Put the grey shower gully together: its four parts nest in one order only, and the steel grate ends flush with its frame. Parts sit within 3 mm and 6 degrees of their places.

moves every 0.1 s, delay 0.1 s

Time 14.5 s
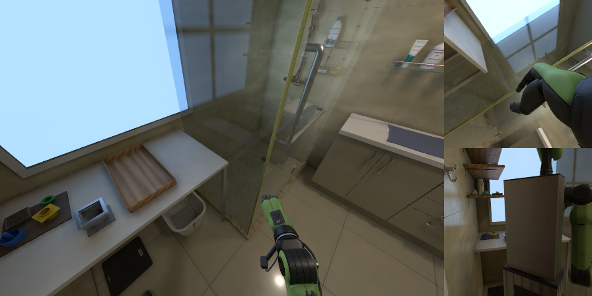C540 R544633324524572566468442575017t515524624i515569625m506543574r490540566e547638207

B571503543
B572503543
B572503542
B572503543
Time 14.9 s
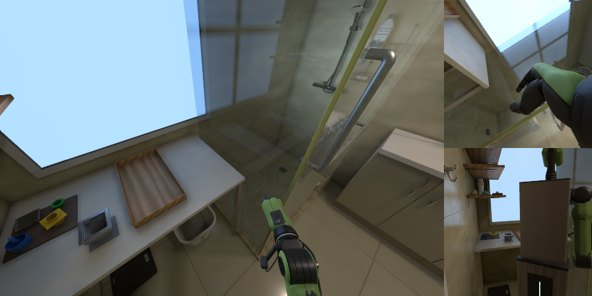C540 R544634324524572565468442575017t515524624i515569625m506543574r490540566e547638202

B570503541
B567503540
B563503537
B558502533
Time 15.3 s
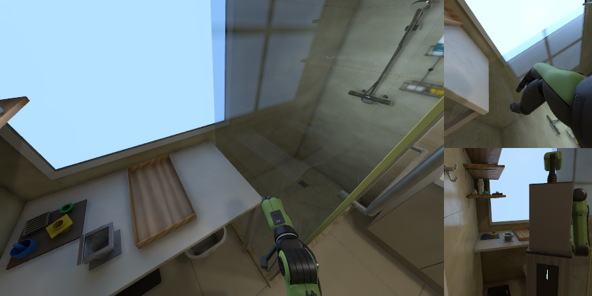C540 R544634324524572565468442575017t515524624i515569625m506543574r490540566e547638202

B551502529
B545502527
B538501523
B530501516
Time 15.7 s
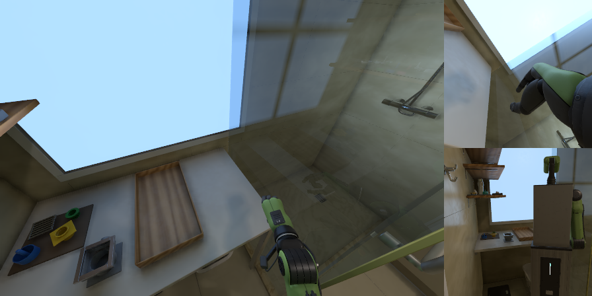C540 R544634324524572565468442575017t515524624i515569625m506543574r490540566e547638204

B521501511
B513501507
B505501504
B500501507
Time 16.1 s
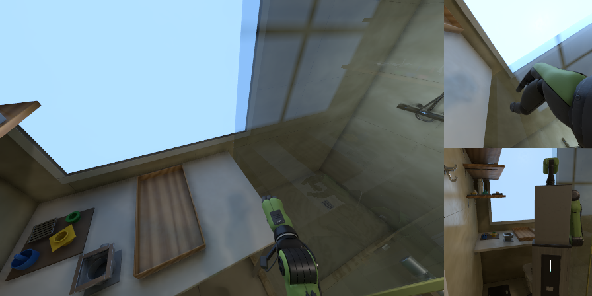C540 R544634324524572565468442575017t515524624i515569625m506543574r490540566e547638206

B499501514
B500501523
B500501530
B500501536
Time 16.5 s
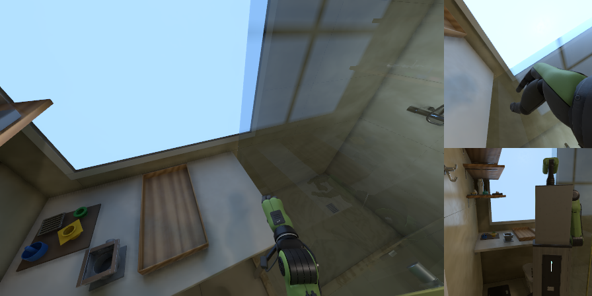C540 R544633324524572565468442575017t515524624i515569625m506543574r490540566e547638206

B500501542
B500501548
B500501555
R499500501 B500501561
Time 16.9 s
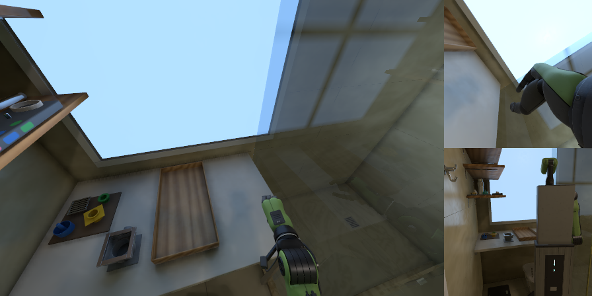C540 R544633324524572565468442575017t515524624i515569625m506543574r490540566e547638206

B499501566
B499501570
B500501574
B500501578
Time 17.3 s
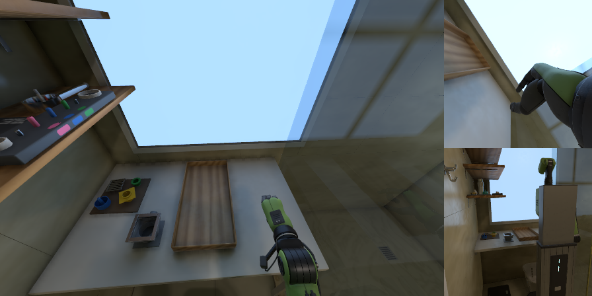C540 R544633324524572565468442575017t515524624i515569625m506543574r490540566e547638207

B499501580
B499501583
B499501586
B499501587
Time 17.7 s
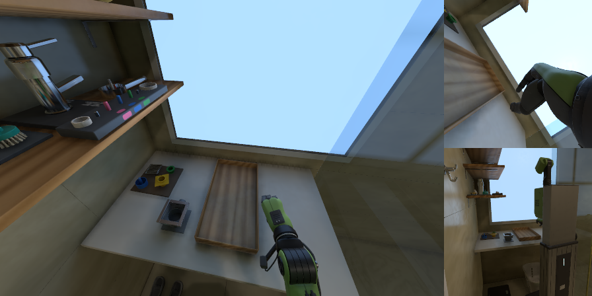C540 R544633324524572565468442575017t515524624i515569625m506543574r490540566e547638207

B499501587
B499501586
B499501585
B499501583
